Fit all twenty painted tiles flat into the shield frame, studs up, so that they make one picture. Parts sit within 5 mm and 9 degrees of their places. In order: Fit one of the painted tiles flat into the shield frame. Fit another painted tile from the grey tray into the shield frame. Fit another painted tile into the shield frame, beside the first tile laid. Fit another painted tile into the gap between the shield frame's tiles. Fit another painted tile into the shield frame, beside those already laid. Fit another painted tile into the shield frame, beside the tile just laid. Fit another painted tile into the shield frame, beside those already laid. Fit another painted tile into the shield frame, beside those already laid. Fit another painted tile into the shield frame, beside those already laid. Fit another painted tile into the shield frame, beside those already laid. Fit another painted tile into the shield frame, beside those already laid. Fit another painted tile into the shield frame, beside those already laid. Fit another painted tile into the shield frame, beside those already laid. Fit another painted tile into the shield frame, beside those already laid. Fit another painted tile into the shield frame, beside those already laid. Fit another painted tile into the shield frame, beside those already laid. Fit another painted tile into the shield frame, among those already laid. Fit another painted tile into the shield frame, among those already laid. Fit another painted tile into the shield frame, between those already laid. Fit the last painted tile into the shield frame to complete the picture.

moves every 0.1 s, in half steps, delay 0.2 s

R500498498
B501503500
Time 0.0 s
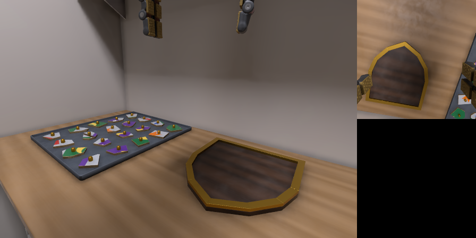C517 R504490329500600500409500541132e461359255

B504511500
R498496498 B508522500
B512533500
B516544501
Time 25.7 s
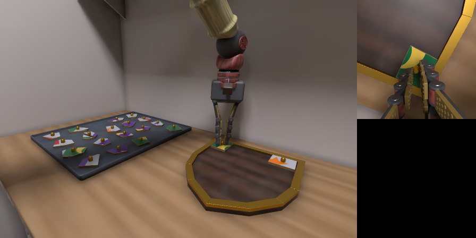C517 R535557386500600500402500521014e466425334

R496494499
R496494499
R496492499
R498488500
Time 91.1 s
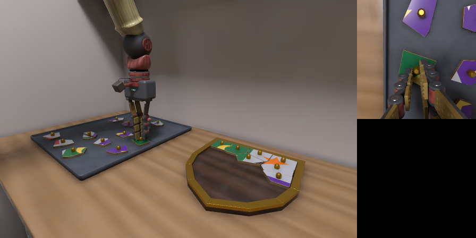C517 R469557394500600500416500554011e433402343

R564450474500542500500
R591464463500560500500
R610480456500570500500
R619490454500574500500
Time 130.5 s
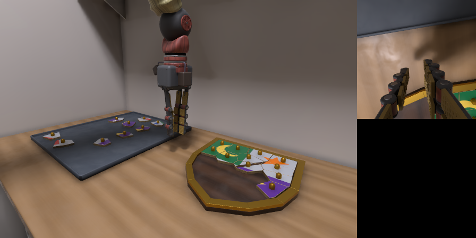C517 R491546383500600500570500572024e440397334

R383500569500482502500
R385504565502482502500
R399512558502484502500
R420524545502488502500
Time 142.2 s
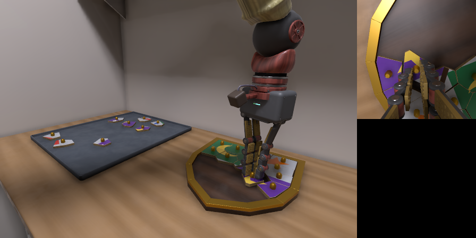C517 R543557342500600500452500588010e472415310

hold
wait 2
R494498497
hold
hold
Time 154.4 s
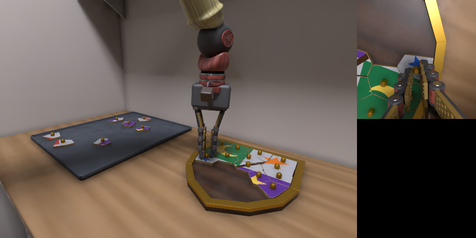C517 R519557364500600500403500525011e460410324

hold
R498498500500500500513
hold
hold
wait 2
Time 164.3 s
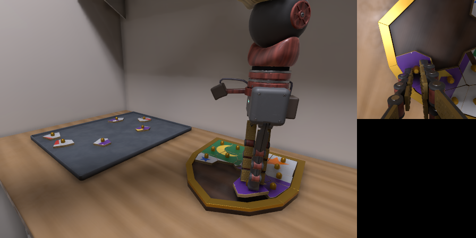C517 R536554328500600500529500596011e468407303

R498498498
R498500498500498500500
R498504498
R498508500
R496508499
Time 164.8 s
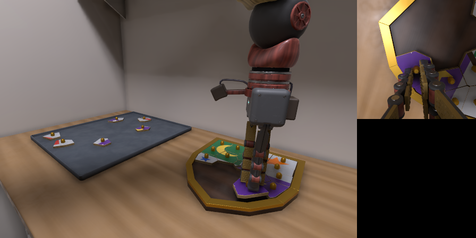C517 R536554328500600500528500596011e469407303

R498508500
R500502498
R501500496
R501498494
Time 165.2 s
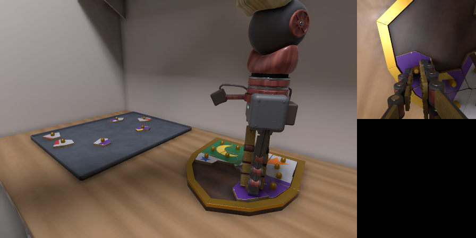C517 R537557328500600500528500596011e470409304

R501500496
hold
hold
R496498499500500500513
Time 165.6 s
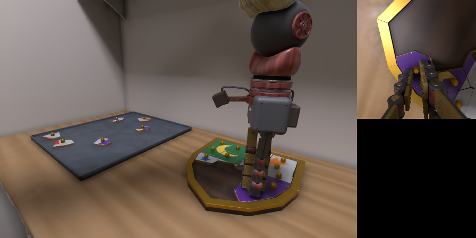C517 R537557328500600500528500596011e470410303

hold
hold
hold
hold
hold
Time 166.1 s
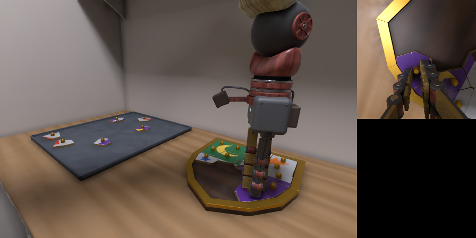C517 R537557328500600500528500596019e470410303

R498492498
R498486498
R489470502
R476452510
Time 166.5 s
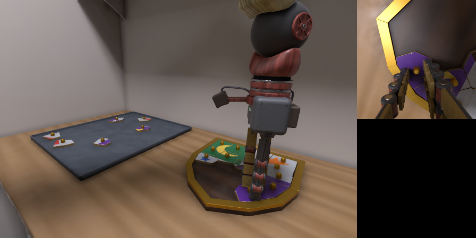C517 R537557328500600500528500596024e470409303

R448444525500498500500
R415456540500496500500
R390474554500494500500
R378486562500494500500
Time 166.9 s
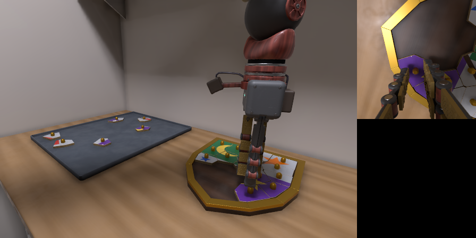C517 R530549331500600500527500596024e462400305

R376494561500494502500
R374498561500494502500
R376498561502494502500
R374496561502494502500
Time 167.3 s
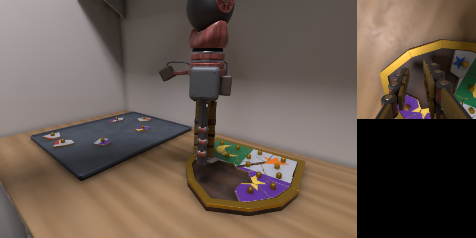C517 R506547343501600499523500597024e450392313

R374496561502494502500
R374498561500494502500
R374498561502494502500
R376498561502494500500
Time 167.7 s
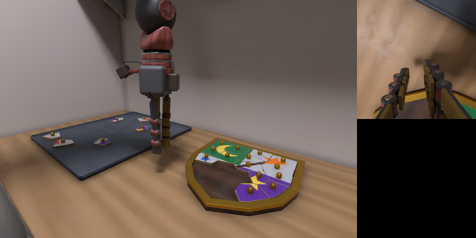C517 R481547356500600500519500598024e437387321

R376496561502494500500
R376496563502494502500
R374496563502494502500
R374498561502494502500
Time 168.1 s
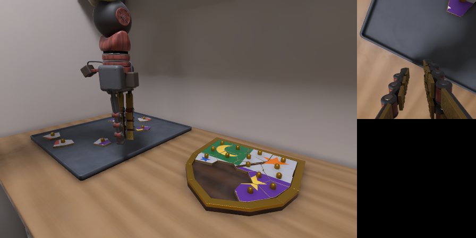C517 R456546369501600500515500599024e423385329

R376498561502494502500
R376498561502494502500
R378498564502494502500
R378498564501494504500
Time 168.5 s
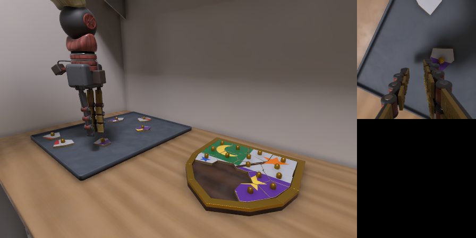C517 R431546381501600500511500599024e408385336

R380500562501494504500
R383504559
R396514553502496502500
R418524543502496502500
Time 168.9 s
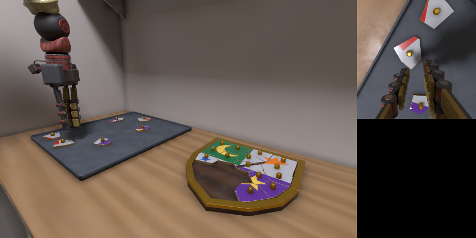C517 R406547394501600499507500600024e394387343

R446528528
R473520515502498502500
R489510506
hold
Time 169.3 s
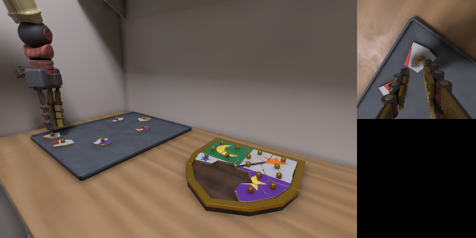C517 R390552402501600499505501600024e387392349

hold
hold
hold
R502498498
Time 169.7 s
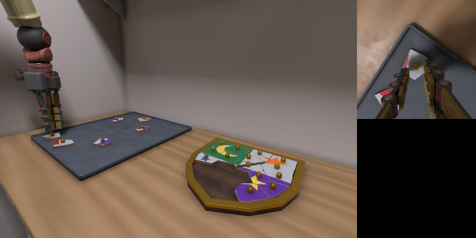C517 R389553402500600500504500600024e387392349

R505498497
hold
hold
hold
R500502498
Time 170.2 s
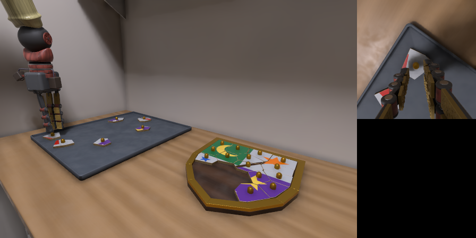C517 R390553402500600500504500600024e387392349

R500508498
R501516496
R500518498
R500514498
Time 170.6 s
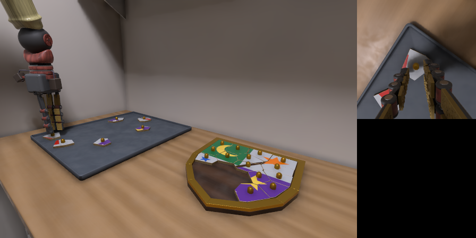C517 R390555402500600500504500600024e387394350

R500508498500500500476
hold
hold
hold
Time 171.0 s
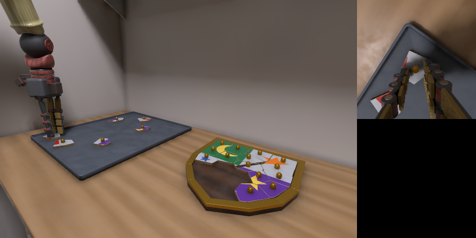C517 R390558402500600499504501600024e387396352

hold
hold
hold
hold
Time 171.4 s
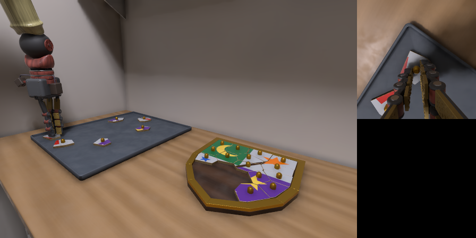C517 R390558402500600500504500600011e387396352

hold
R500490498
R505480497
R518460491502498500500
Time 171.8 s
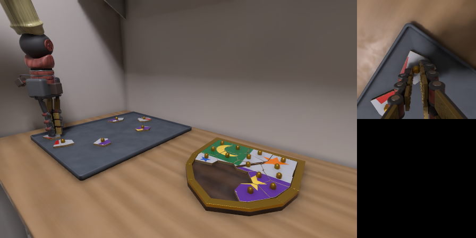C517 R390558402500600500504500600010e387396352

R538446481500494500500
R571448471500492500500
R600464458498488500500
R619482452500486500500
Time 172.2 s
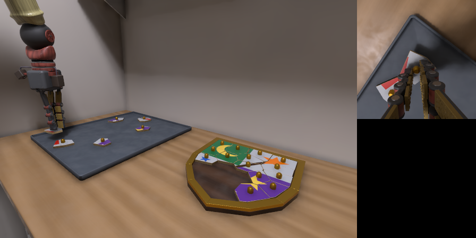C517 R397549400500600500501500600010e391389346

R626492449500484500500
R628496448498484500500
R626498447498484498500
R626498447498484498500
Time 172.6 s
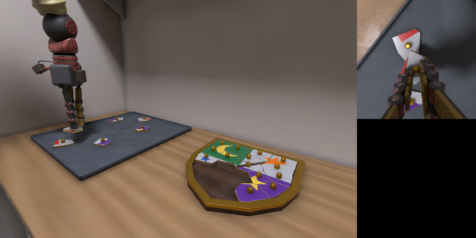C517 R422547390499600500490499600010e406386339

R626498447498486498500
R628498448498486498500
R630498448500484498500
R630498450500484498500
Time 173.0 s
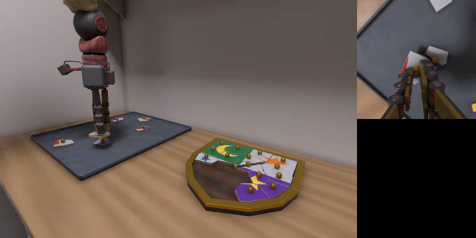C517 R447547380499600500480500598010e421387334

R628498450498484498500
R628498448499484496500
R628498450499484496500
R628498450498484498500
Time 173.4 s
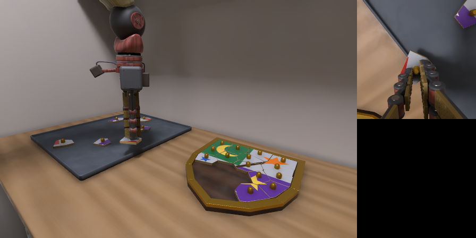C517 R474547370499600500469499595010e435390327

R626500449498484498500
R624502451500484498500
R615508453500486498500
R595518461498488498500
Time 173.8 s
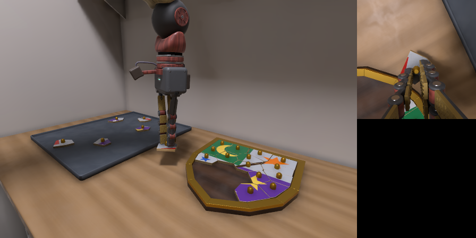C517 R500547360499600500459499591010e448395321

R573526471499492496500
R542526484499494496500
R520516494
hold
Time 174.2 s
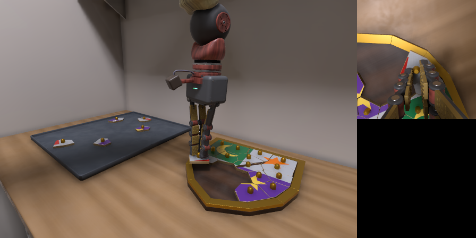C517 R516552353499600500453500588010e458402318

R498498498
hold
hold
hold
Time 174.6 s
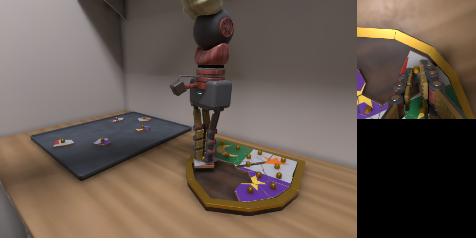C517 R516554353500600500452500588010e458403318

hold
hold
R494496501
hold
hold
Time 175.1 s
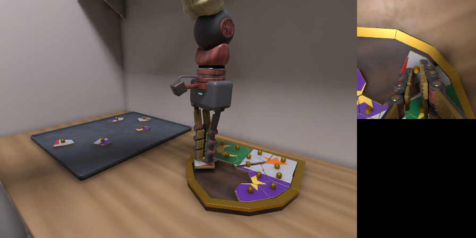C517 R517554353500600500453500588010e458403318

hold
hold
R496500499
R496504499
R496508499
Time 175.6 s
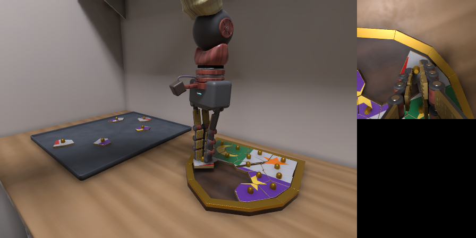C517 R516554353500600500453500588010e458403318

R498508500
R498508500
R496504499
R494502501
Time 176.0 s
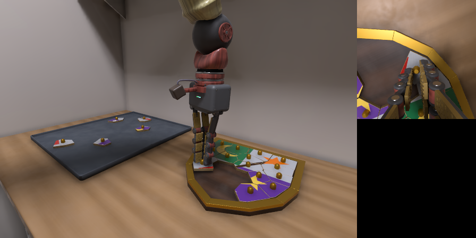C517 R516556354500600500453500588010e459405318

hold
R496500501
hold
hold
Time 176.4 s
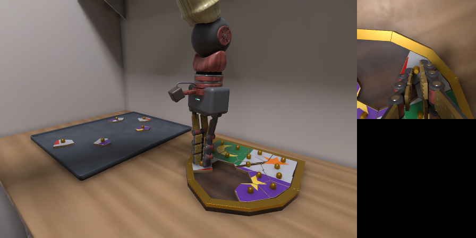C517 R516557354500600500453500588010e459405319

R498498500500500500513
hold
hold
hold
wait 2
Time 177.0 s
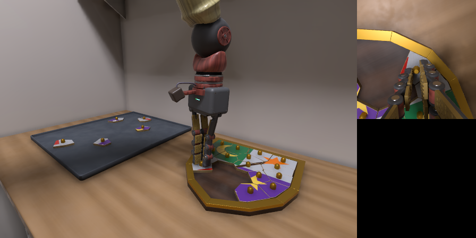C517 R516557354500600500453500588013e459406319

hold
hold
R496494497
R496490497
R496480501
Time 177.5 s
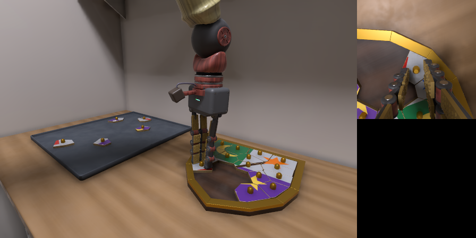C517 R516557354500600500453500588024e459405319

R488462510
R475448526
R453450552500504500500
R432462576500506500500
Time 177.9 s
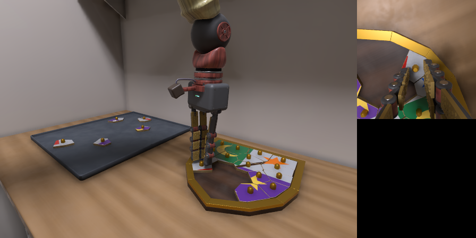C517 R514553355500600500453500588024e456401319

R417480592500508502500
R413490599500508500500
R411496599502508500500
R411496599502508500500
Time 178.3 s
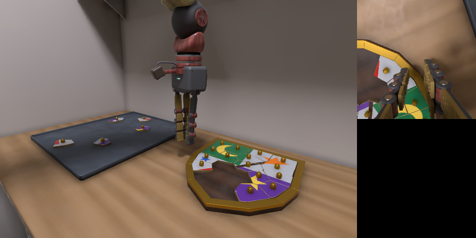C517 R501547371500600499456501590024e446397328

R412496597502508502500
R413496599502508500500
R413498599502508500500
R409498598502506502500
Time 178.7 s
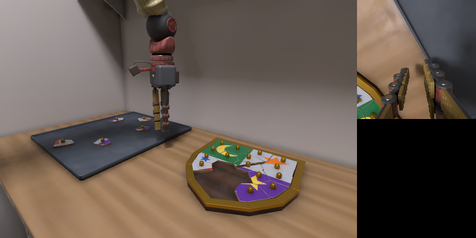C517 R483546391500600499462501592024e436398339

R411496599502506502500
R413496599502508500500
R413496599502508500500
R413498599502508500500
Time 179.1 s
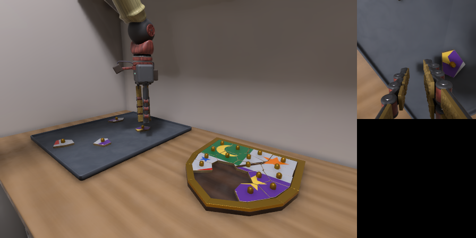C517 R465546412500600499466501594024e426402350

R413496599502508500500
R414498597502508500500
R416502596502508502500
R422510589502506502500
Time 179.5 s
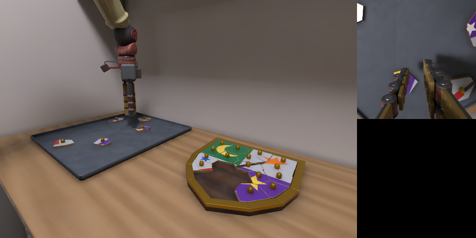C517 R447547433501600499472501596024e416408360

R437520573502506500500
R453528552502504500500
R474524530
R489514512
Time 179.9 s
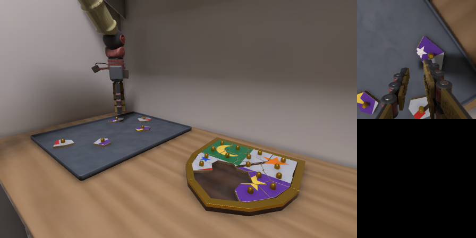C517 R432550450501600499476501597024e409418369

R499502504
hold
hold
hold
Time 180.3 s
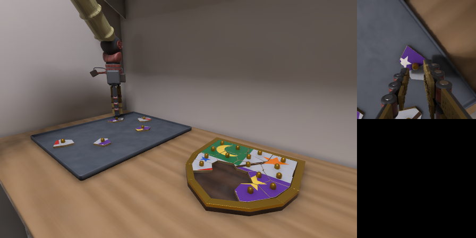C517 R430553453500600499477501597024e409420370

hold
R503498494
hold
R503496494
hold
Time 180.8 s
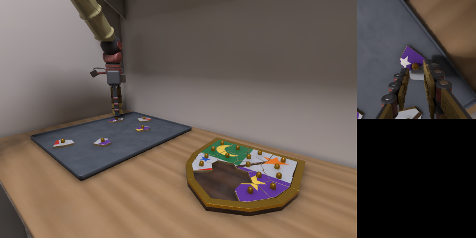C517 R430553453500600500477500597024e409420370

R503496496
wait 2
R500500498500502500500
R500506498
R501514496
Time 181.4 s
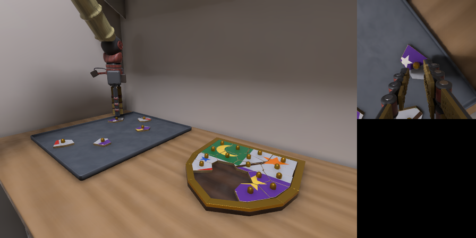C517 R430553453500600500477500597024e409420370

R501518496502502500500
R501514496
R500508498500500500476
R500502498
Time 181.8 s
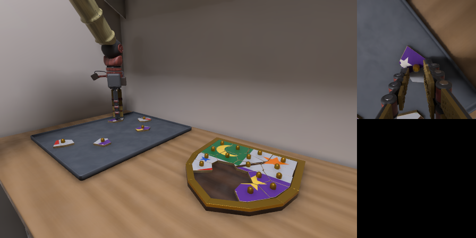C517 R430557453500600500478500598024e409423371

hold
hold
hold
hold
